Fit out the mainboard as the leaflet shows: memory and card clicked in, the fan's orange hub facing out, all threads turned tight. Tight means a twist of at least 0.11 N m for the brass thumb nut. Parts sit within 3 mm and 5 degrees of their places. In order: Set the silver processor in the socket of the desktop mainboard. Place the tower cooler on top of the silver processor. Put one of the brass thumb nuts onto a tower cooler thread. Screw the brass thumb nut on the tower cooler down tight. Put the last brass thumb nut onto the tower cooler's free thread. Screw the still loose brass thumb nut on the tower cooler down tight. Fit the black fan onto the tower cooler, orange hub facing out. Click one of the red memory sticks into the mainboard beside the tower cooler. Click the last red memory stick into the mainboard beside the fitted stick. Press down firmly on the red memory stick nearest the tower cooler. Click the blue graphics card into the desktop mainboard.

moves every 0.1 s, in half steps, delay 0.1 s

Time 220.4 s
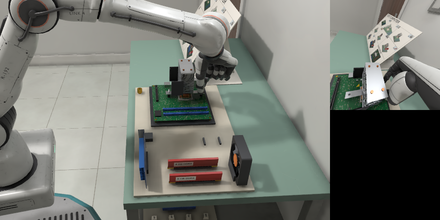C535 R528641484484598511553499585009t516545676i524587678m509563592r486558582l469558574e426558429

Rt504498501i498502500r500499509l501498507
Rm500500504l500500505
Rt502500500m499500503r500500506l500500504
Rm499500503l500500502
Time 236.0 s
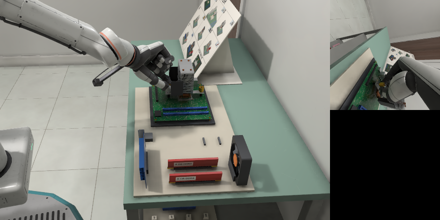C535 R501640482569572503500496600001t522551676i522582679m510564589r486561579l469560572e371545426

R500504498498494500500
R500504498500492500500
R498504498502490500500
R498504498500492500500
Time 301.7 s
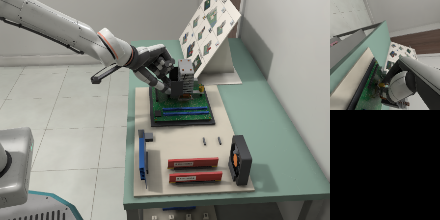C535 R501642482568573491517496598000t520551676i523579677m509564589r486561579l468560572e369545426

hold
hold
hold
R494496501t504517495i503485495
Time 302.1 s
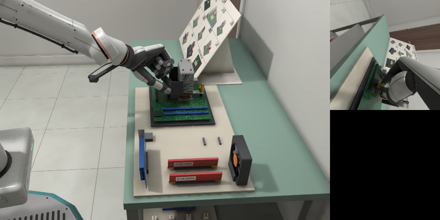C535 R501642482569571489520496598000t519551676i523579677m509564589r486561579l468560572e368545426

R492496501t499500500i500499500
R490496500t500499500i500501500
R490498500t500499499i500501499
Rt501499499i500501499
Rt501499499i500501499
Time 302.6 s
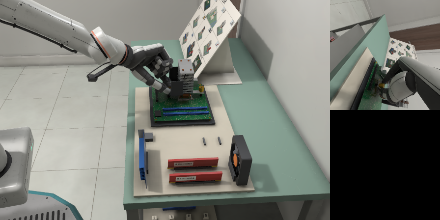C535 R499642482569571489521496598005t518547676i522584678m510564589r486561579l468560572e367545426

R498498500500496502500t502495500i499505500m500497504r500498505l501497503
R498498498500490502500t502496500i499505500m500499506l500498503
R503498494501474504500t502495500i499506500m499499509r500496506l501497507
R505498493503456509500t501500500i500502500m499500505r500498508l501499505
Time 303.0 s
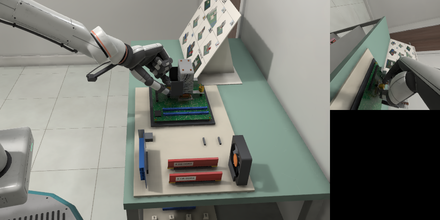C535 R499642483569572493515496599012t520543676i522589678m510562594r486559584l468558575e368545426

R504498489500450512500m500500503
R504500487500450512500m500500508r500500507l501499506
R504500491500464510500t501503499i500497499m500500507r500500503l501499505
R503500494499480506500t501511497i501490497m500500501r500501498l501500500
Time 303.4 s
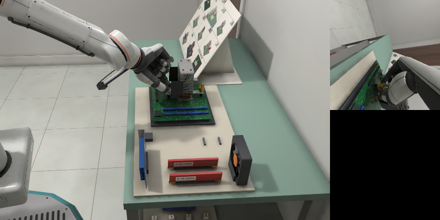C535 R500642482562577516480496598012t521543676i522590678m509562603r486557593l470555583e379547426

Rt500502501i500497501m500500501r500500501l500500501
R498500498500498502500t499495502i499501502
R498498500t500499500i500502500r500500502
Rt501517495i502484495m500500497r500501497l501501498
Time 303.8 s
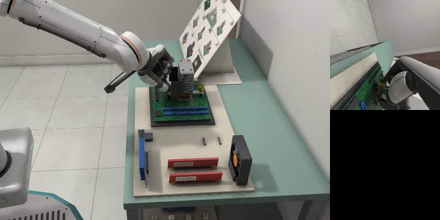C535 R500642482560578519475496597008t521545677i522587678m509562605r486557594l469555584e381547426

Rt503529491i505473490m500499495r500500496l501501496
Rt503530490i505474490m500500495r500500496
Rm500500495r500500496l501501496
Rt503528489i503474489m500500496r500500496
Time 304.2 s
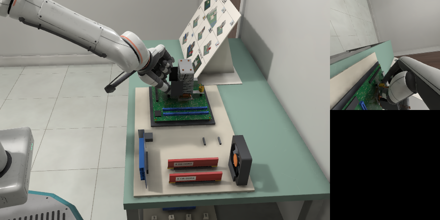C535 R500642482560578519475496597000t522550676i525582677m509562600r486557589l470556581e381547426

R498500500m500500496r500501496l501501497
Rm500500496r500501496l500501497
Rm500500496r500501496l500501497
Rm500500496r499501496l500501497
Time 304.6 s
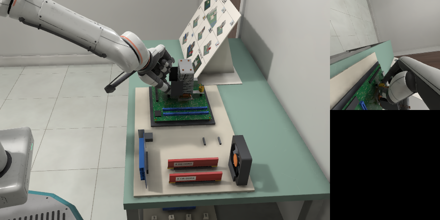C535 R500642482560578519475496597000t522550676i523582677m509562594r486558584l470558576e381547426

hold
Rm500501497r499501497l500501498
hold
Rm500502498r500502498
hold
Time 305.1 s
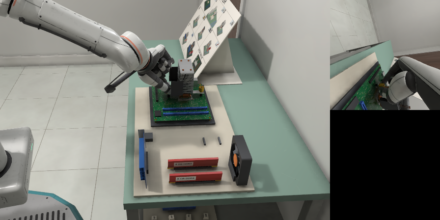C535 R500642482560578519475496597001t522550676i523582677m510564589r486560579l469560573e381547426

hold
R497500504501516496500
R497500506501532492500
R497500508502542490500
R499500508500546490500
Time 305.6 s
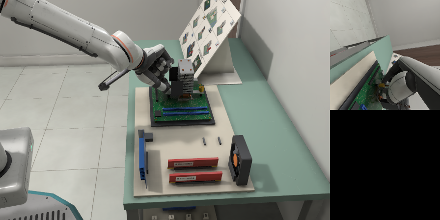C535 R500642482565576507494496600002t520549676i524580676m510564588r486560579l469560573e374546426

R499500508500546490500t506530489i504476490r499501500
R501498506500538490500
R500500502499522494500
hold
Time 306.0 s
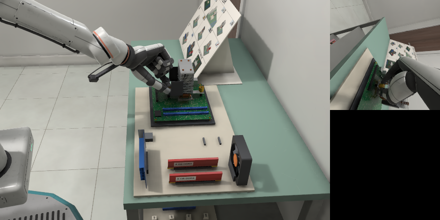C535 R500642483568572489520495598002t520548676i526579676m510564588r485561580l469560573e368545426

Rt507532488i501478491l500500499
hold
hold
Rt509532488
